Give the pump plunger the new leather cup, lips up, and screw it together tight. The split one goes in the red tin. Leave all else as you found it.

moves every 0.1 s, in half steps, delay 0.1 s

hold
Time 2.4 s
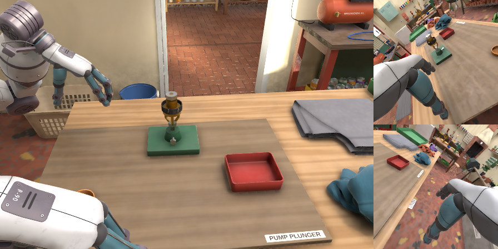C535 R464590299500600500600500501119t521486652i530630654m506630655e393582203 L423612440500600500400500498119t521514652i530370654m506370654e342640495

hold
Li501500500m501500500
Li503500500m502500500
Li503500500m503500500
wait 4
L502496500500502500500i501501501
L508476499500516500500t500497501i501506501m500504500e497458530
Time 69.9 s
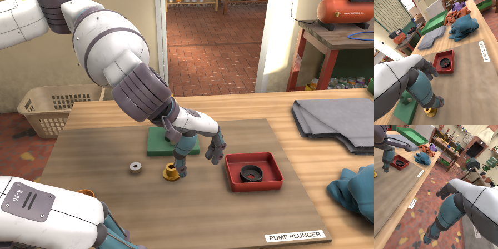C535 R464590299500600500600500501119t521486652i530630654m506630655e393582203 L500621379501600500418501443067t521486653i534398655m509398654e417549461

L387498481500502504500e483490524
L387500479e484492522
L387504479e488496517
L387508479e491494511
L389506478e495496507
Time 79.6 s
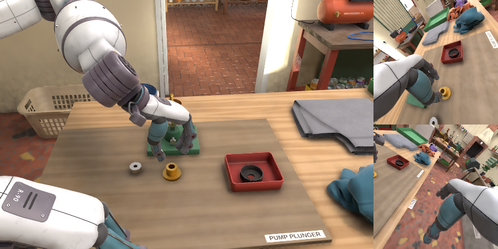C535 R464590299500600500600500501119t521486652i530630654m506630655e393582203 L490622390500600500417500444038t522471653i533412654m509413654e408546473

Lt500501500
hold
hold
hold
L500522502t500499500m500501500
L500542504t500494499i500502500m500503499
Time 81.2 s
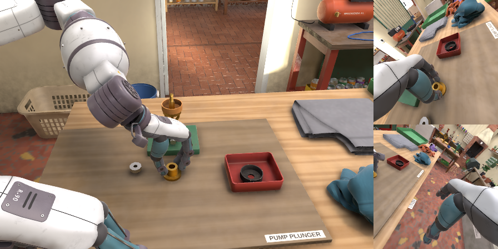C535 R464590299500600500600500501119t521486652i530630654m506630655e393582203 L490632391500600500417500444023t521465654i534421655m509421655e410551473

Lt500497499i500503499m500502499
Lt501492497i499505498m500504498
Lt502484496i499505498m500505497
Lt502484496i499506498m500506497
Li499507498
hold
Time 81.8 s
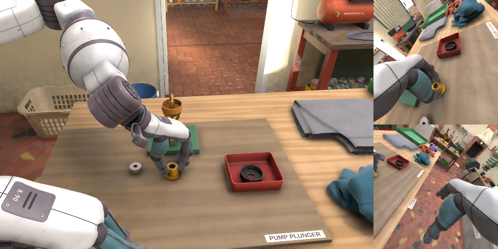C535 R464590299500600500600500501119t521486652i530630654m506630655e393582203 L490632391500600500417500444021t521464653i534423655m509423654e410551473

hold
L500472500
L500442504
L499408512500498500500e483458508
L499394522e474452517
L500386534e467454524
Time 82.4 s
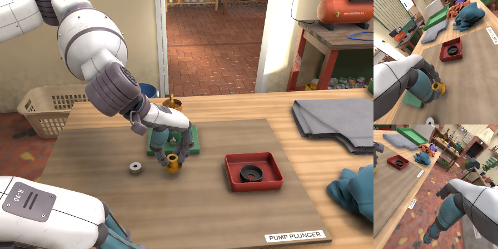C535 R464590299500600500600500501119t521486652i530630654m506630655e393582203 L490620392500600500418500443021t521464653i534423655m509423654e406544475

L499392546e461462531
L499400561e456466535
L500404568e452468538
L499412579e448478542
L500422585e448484542
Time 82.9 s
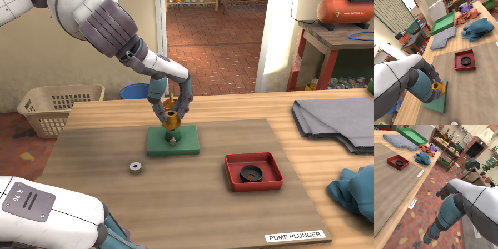C535 R464590299500600500600500501119t521486652i530630654m506630655e393582203 L490594406500600500417500444021t521464653i534423655m509423654e395536484

L500446585e450494542
L501468576e456504539
L500500552e475512525
L501518528e486516518
L501522508e497510506
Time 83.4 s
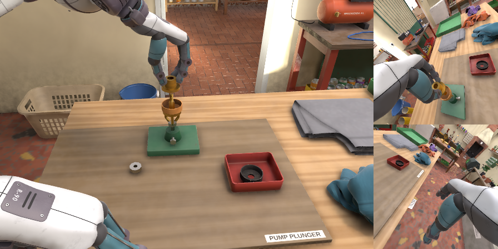C535 R464590299500600500600500501119t521486652i530630654m506630655e393582203 L490585424500600500418500443021t521464653i534423655m509423654e386538492

L500508502e498502502
hold
hold
hold
L500510500
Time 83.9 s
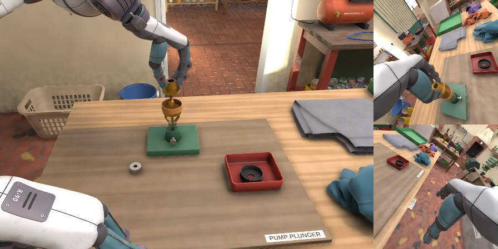C535 R464590299500600500600500501119t521486652i530630654m506630655e393582203 L490587424500600500418500443021t521464653i534423655m509423654e386538492

L500520500
L500528500
L500530500
L500538500
L500544500498500500500e500514504
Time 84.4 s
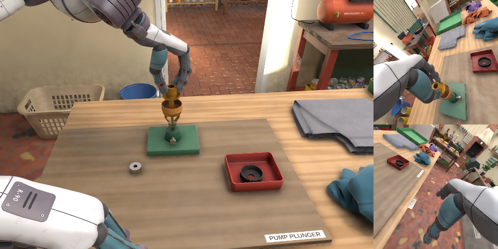C535 R464590299500600500600500501119t521486652i530630654m506630655e393582203 L490593424500600500418500443021t521464653i534423655m509423654e387541493

L500542500e500514504
L500534500t501490498i499505499m500504499e502512502
L500520500t500496499i500502499m500502499e500506502
Lt500501500i500499500m500499500
hold
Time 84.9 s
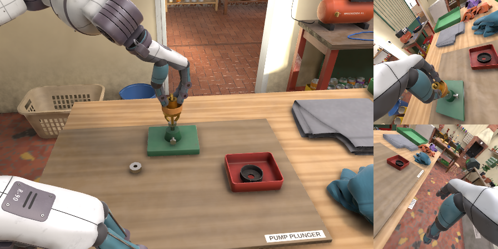C535 R464590299500600500600500501119t521486652i530630654m506630655e393582203 L490601424500600499418500443022t521465653i535423655m509422654e387543493

Lt500501500i500499500m500499500
Lt500501500i500499500m500499500
Lt500503500i500496500m500497500
Lt500506500i499491500m500493500
Li499490500m500494500
Lt500502500i499491500
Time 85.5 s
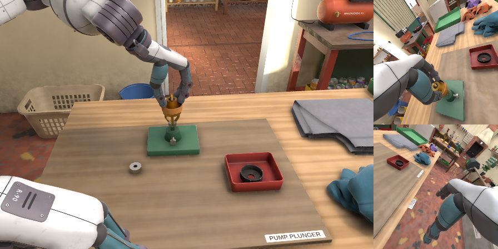C535 R464590299500600500600500501119t521486652i530630654m506630655e393582203 L490601424500600499418500443035t521471653i534415654m509415654e387543493

Lt500499500
Li500501500
Li500503500
Li500504500
hold
hold
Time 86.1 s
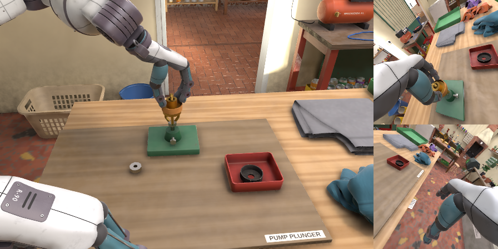C535 R464590299500600500600500501119t521486652i530630654m506630655e393582203 L490601424500600499418500443035t521470653i533414654m509415654e387543493

L500478500t500503500i500497500m499495501
L500456498m499494501
L495440494502502500500m500497500
L488446487e499474492
L474462469m500501500e501474490
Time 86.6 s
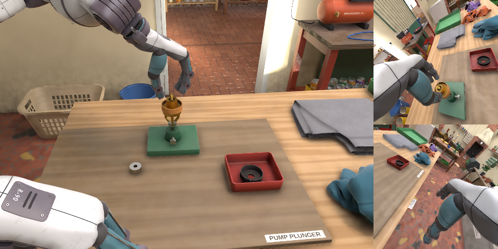C535 R464590299500600500600500501119t521486652i530630654m506630655e393582203 L489592423500600500417500444042t521473653i533411654m509410654e386540493

L458486448m500501500e507480487
L444518434500500502500e513496488
L439536428e519502486
L439558428e522508485
L444570434e526512483
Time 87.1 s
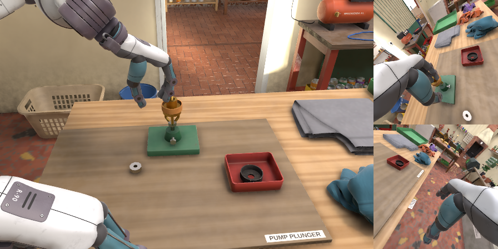C535 R464590299500600500600500501119t521486652i530630654m506630655e393582203 L476596408500600500417500444041t521473653i533411654m509411655e389538489

L451584443e528518483
L456592451e530526482
L465598462e530530482
L477596472e527534487
L486582483
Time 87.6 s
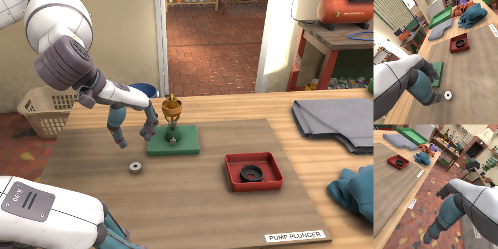C535 R464590299500600500600500501119t521486652i530630654m506630655e393582203 L466619396500600500417500444041t521473653i533411654m509411655e397544485

L493564493
L498534498
hold
hold
hold
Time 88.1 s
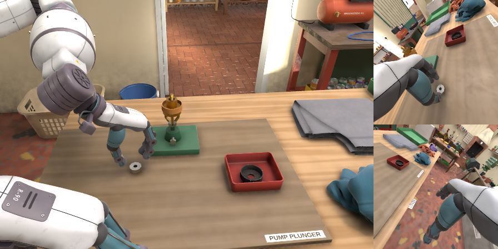C535 R464590299500600500600500501119t521486652i530630654m506630655e393582203 L465627395499600500417500444041t521473653i533411654m509411655e399549484

L500522498t500499500
L502542498t501495499i500501500m500503499e509518495
L500550498t500499500m500501500e511518493
L502534498500500498500t500497500m500501500
L500518498t500502500
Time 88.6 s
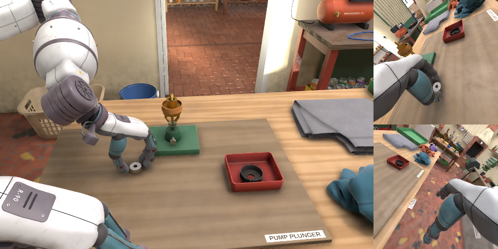C535 R464590299500600500600500501119t521486652i530630654m506630655e392581203 L465635395500600500417500444038t521470653i533412654m509412654e401552483

Lt500501500
hold
Lt500500501i500501500m500501500
Lt500496500i500504500m500505500
Lt500492500i500507500m500508500
Lt500490500i500510500m500510500
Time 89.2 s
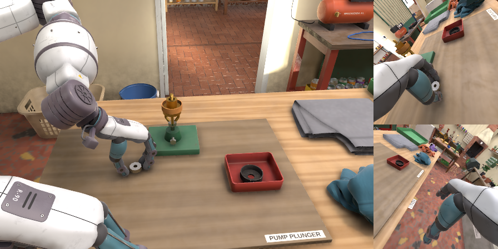C535 R464590299500600500600500501119t521486652i530630654m506630655e392581203 L465636395500600500417500444031t521468653i533416654m509417654e401553483

Lt500490500i500511500m500506500
Lt500499499i500499500m500501499
Lt501493498i500499499m500503498
Lt501487496i499502498m500506497
Lt502485496i499505498m500507497
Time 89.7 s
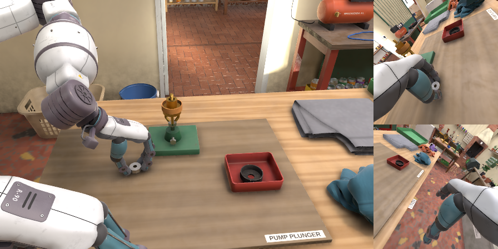C535 R464590299500600500600500501119t521486652i530630654m506630655e392581203 L465636395500600500417500444024t522464653i534420654m509420654e401553483

Lt501485496i499507498m499509497
hold
hold
L500472502
L502440504e487474508
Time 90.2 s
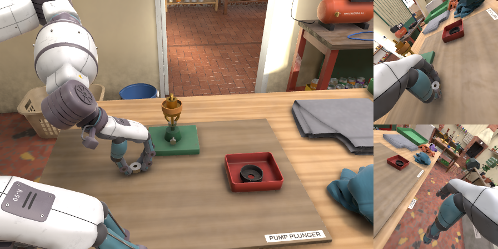C535 R464590299500600500600500501119t521486652i530630654m506630655e392581203 L465635395500600500417500444022t522463653i533421654m508421654e400552484

L509408511e477458513
L516394520e472454515
L528388533e466456520
L537392542e466462520
L544402553e464468522
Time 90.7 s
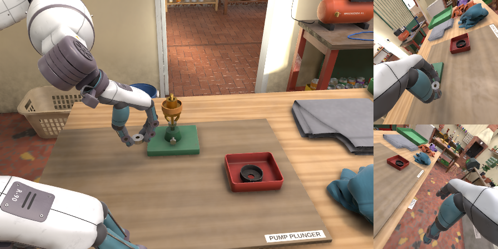C535 R464590299500600500600500501119t521486652i530630654m506630655e393582203 L470609401500600500417500444022t522463653i533421654m508421654e393542488

L551408561e468472518
L556418568e472482517
L561430572e478490515
L561450572e481498514
L556472566e485500512
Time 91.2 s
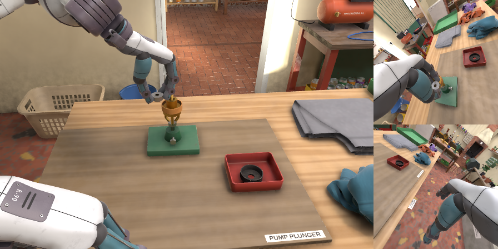C535 R464590299500600500600500501119t521486652i530630654m506630655e393582203 L484590418500600500417500444022t522463653i533421654m508421654e387538492

L539498546
L523518526
L509520507
L502510502
hold
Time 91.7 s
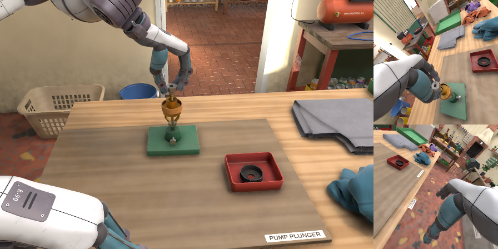C535 R464590299500600500600500501119t521486652i530630654m506630655e393582203 L490592424500600500417500444022t522463653i533421654m508421654e386540493

hold
hold
L500502500
L500506498
L500510498
L500512498
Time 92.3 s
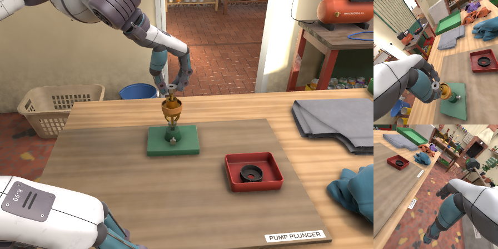C535 R464590299500600500600500501119t521486652i530630654m506630655e393582203 L490593424500600500417500444022t522463653i533421654m508421654e386540493

L500510500t500486496i499506499m500508497
L500510500
L500510500
L500512500
L500508500
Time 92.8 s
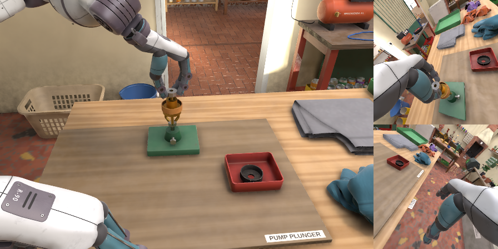C535 R464590299500600500600500501119t521486652i530630654m506630655e393582203 L490595424500600500417500444022t521463653i533421654m509420654e387541493

hold
hold
L500504502498542500500e469510526
L502504502498584502500
L500502502498602500500
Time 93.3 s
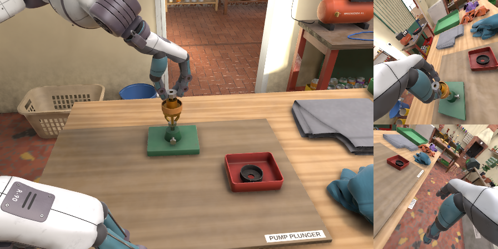C535 R464590299500600500600500501119t521486652i530630654m506630655e393582203 L490596424500600500409500459022t521464653i533421654m508421654e382544497

L500504502498596500500e452534540
L502504500498590498500
L502502500498584498500
L502502502496582500500
L502502500496582500500e508520499
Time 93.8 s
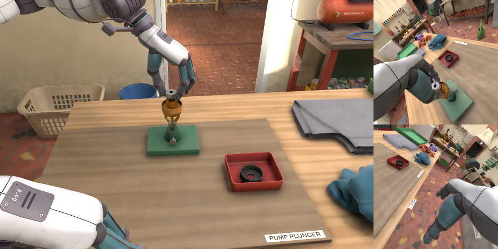C535 R464590299500600500600500501119t521486652i530630654m506630655e393582203 L490596424500600501407500536022t521464653i533421654m508421654e375551503

L502502500498582500500
L502502500498582500500
L502502500498584500500
L502502498498590500500e560520465
L504502498500598502500
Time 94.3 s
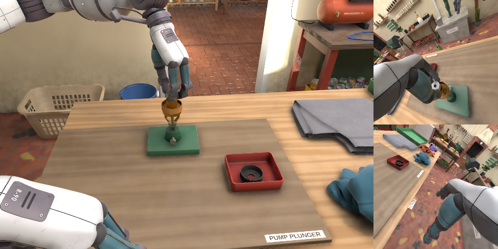C535 R464590299500600500600500501119t521486652i530630654m506630655e393582203 L490596425501600500453500588022t522464653i533421654m508421654e383557499

L504500498500606502500e587508434
L504502498500614502500
L504500498500618502500t499485496e598496406
L502500498502620502500
L502500496502600502500e575486413
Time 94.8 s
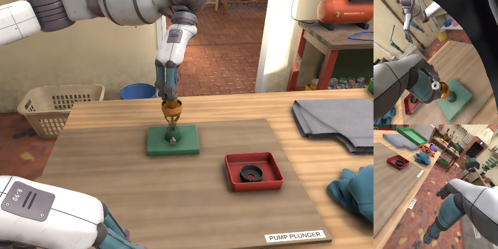C535 R464590299500600500600500501119t521486652i530630654m506630655e393582203 L490596425501600499544501590022t522464653i533421654m508421654e405558480

L502500496502576502500
L502500496502562502500e538468445
Re502502502 L502500496502558502500e524432449
L502500496502558500500e516396444
L500500496502560500500e509388439
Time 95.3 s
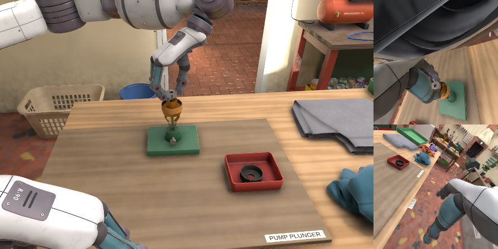C535 R464590299500600500600500501119t521486652i530630654m506630655e393582203 L490597425500600499588501547022t522464653i533421654m508421654e413546466

L500500498502564500500e508398433
L500500498502564500500t498487497i499505499m500506498e507416437
L500500498502554500500t499494499i500502500m500502500e502438451
L500500498502540500500t501500500i500499500m500499500e502462468
L500500500502524500500t500501500
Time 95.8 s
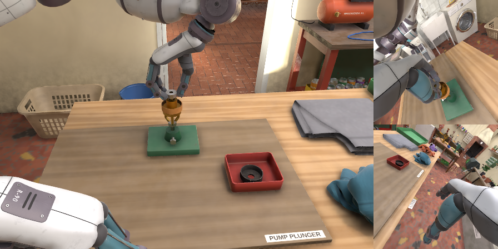C535 R464590299500600500600500501119t521486652i530630654m506630655e393582203 L490597425500600499600500499023t522465653i534421655m508421654e414528454

Li500499500m500499500
Lt499500500i500499500m500499500
Lt499502500i500497500m500498500
Lt499504500i500496500m500495500
hold
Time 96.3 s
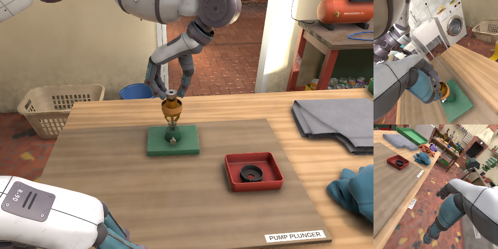C535 R464590299500600500600500501119t521486652i530630654m506630655e393582203 L490596425500600500600500491029t522467653i534418654m508418654e414527453

Li500498500
L500502498500484500500i500498500
L500502498500444500500
L500504500500406500500m501499500
L500502504498390500500e474540573
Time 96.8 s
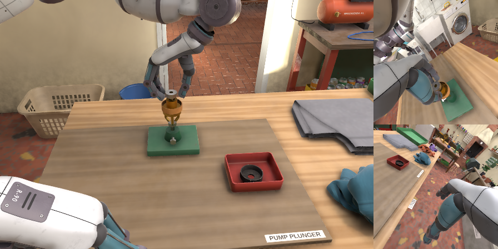C535 R464590299500600500600500501119t521486652i530630654m506630655e393582203 L490597424500600501599499515035t521470653i534414655m508415654e413530457

L500502504498388500500e457560600
L498500502496386500500e444566613
L498500502498384498500e425562619
L498498500498384498500
L498496500496384498500
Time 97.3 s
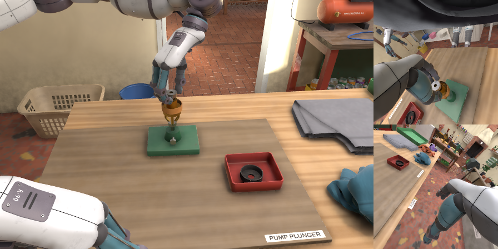C535 R464590299500600500600500501119t521486652i530630654m506630655e393582203 L490597424500600502542498591036t521470653i534414655m509414654e399542482

L498496500496386498500
L498498500496390496500e406488573
L498500500498402496500
L498500498498412496500e430470538
L498500498498418498500
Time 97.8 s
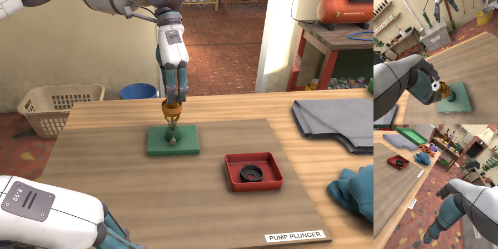C535 R464590299500600500600500501119t521486652i530630654m506630655e393582203 L490597425499600501453499588036t521470653i534414655m509414654e379539497

L500500498500424498500
L500500500500430498500e467478512
L500500500500432496500e481498510
L500500500500430498500e491516511
L500500500502428498500e505522506
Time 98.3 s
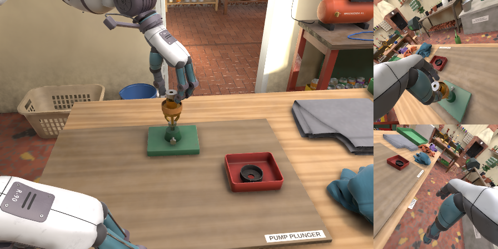C535 R464590299500600500600500501119t521486652i530630654m506630655e393582203 L490597424499600499410500543036t521470653i534414655m509414654e372535500

L500500500502428498500e516528500
L502500500502422498500e531534492
L502500500502412500500e550542482
L502500500502402500500e568530464
L502500500504394500500
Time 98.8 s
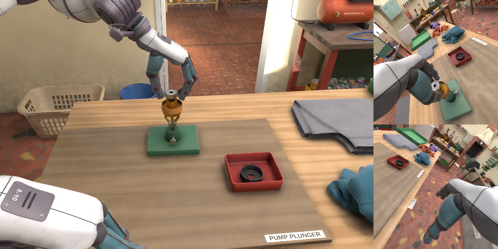C535 R464590299500600500600500501119t521486652i530630654m506630655e393582203 L490597424500600498403499475036t521470653i534414655m509414654e381543497

L500500498504388502500
L500498498504384502500e585462416
L500498500504384502500e584462408
L502496500504384502500e578466407
L500500500504384504500e569452400
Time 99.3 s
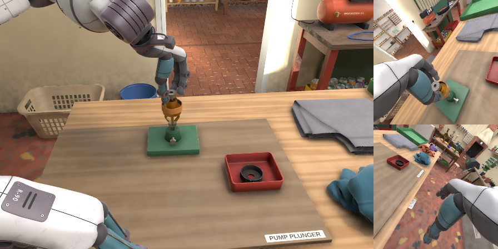C535 R464590299500600500600500501119t521486652i530630654m506630655e393582203 L490597425501600498466498406036t521470653i534414655m509414654e400537479

L502500500504384504500e559446399
L502496500504384502500e547444402
L500498500502384502500e540450407
L500496502502396502500t500497500i500503500m500503500e529460422
L500496500500426502500t500493500i500506500m500506500e518468444
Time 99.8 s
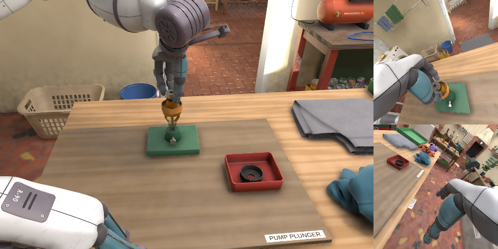C535 R464590299500600500600500501119t521486652i530630654m506630655e393582203 L490597424501600499561499421036t521470653i534414655m509414654e411525457

L500498500500460502500t500490500i500509500m500509500e509468457
L500498502500484502500t500490500i500507500m500510500
Lt501496499i500500499m499501499
Lt502490496i499501498m499503497
Lt502484494i499504498m499505496
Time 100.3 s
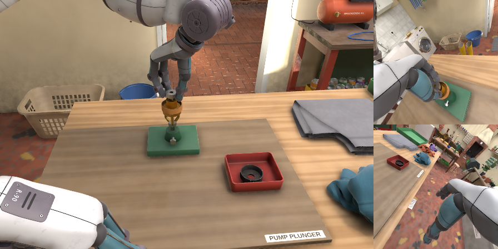C535 R464590299500600500600500501119t521486652i530630654m506630655e393582203 L490597424500600500580500439025t521466654i534421654m509419655e412521451

L498500500500502500500
L498498500500536500500t502484496i499506499m500507498e487484508
L498498500500578500500
L498498500500608500500
L498498502500616498500t501485496e452496574
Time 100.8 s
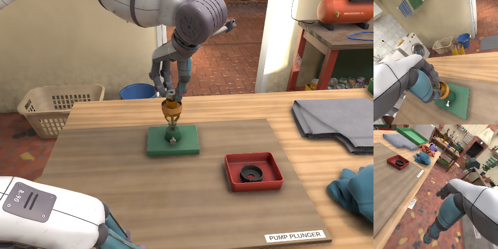C535 R464590299500600500600500501119t521486652i530630654m506630655e393582203 L490597424499600500555500416023t522464653i533421654m509420654e408517455

L498500502500618498500e449528598
L498500502498616498500e445554615
L498500502498616498500e439570620
L498500502498616498500e435590620
L498500502498616498500e429596615
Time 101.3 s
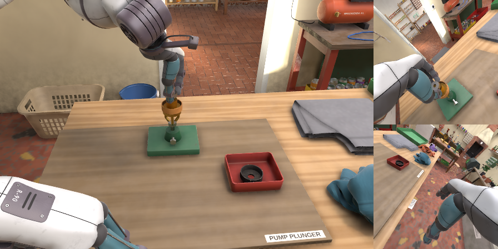C535 R464590299500600500600500501119t521486652i530630654m506630655e393582203 L490597424499600500459500409023t523464653i533421654m509420654e395530481

L500500502498616498500t499485496e425590601
L500500502498612498500
L500500502498606498500
L500500502496598498500e439538551
L500500502496592498500
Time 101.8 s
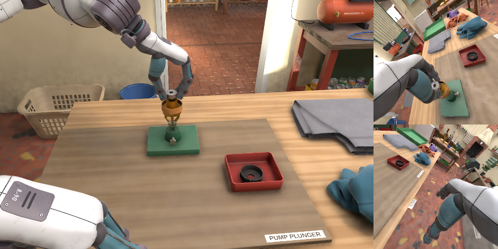C535 R464590299500600500600500501119t521486652i530630654m506630655e393582203 L490597424499600501402499481023t522464653i533421654m509420654e379546500

L502500502496586498500
L502500502496582498500
L502500502498582500500e497524506
L502500502498580500500
L504500500498582500500
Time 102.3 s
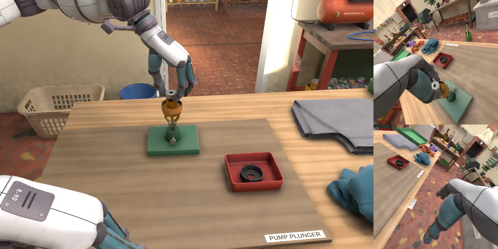C535 R464590299500600500600500501119t521486652i530630654m506630655e393582203 L490597424500600501414500552023t522464653i533421654m509420654e375552503

L504500500498582500500e534518482
L504500500498584500500
L504498500498590502500
L504500500498598502500e573518449
L504500500500606502500t498485496
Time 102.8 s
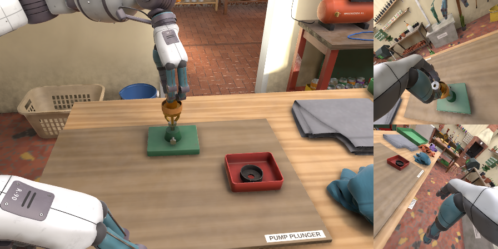C535 R464590299500600500600500501119t521486652i530630654m506630655e393582203 L490597425500600500471500596023t522464653i533421654m509420654e387558496

L504498498500610500500e597500418
L506498497500614502500e596490407
L504498498502616502500e591482401
L504498496502602502500
L504496496502578502500e553488432
